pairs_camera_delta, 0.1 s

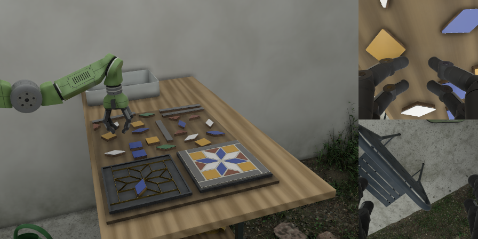R -461 291 609, 5 91 41, 35 -40 85, 126, tips 18 -74 147, 18 74 147, -18 74 147, -18 -74 147. L -237 34 1324, 5 91 40, 100 -2 -6, 25, tips 18 20 147, 18 -20 147, -18 -21 147, -18 20 147. Base. Camera 630, -5 -91 -41

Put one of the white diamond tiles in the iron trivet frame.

R: position x=+0 y=+0 z=+0 rotation rx=+0.0 ry=+0.0 rz=+0.0 | L: position x=-18 y=-19 z=+49 rotation rx=+0.4 ry=-0.4 rz=-0.4 grip=+1 index index_x=+0 index_y=+0 index_z=+0 middle middle_x=+0 middle_y=-1 middle_z=+0 ring ring_x=+0 ring_y=+0 ring_z=+0 | base forward=+0 left=+0 turn_left=+0.0
